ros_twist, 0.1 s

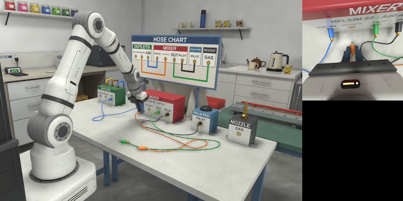R 634 -10 58, 34 -6 -94, -17 -98 0, 14. Base. Camera -392 -636 450, 85 46 -27, 49 -87 2

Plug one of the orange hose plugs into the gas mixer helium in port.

twist: {linear: {x: 0.022, y: -0.003, z: -0.003}, angular: {x: 0.00, y: 0.00, z: 0.00}}
gripper: {position: 0.000}
cmd_vel: {linear: {x: 0.000, y: 0.000}, angular: {z: 0.00}}
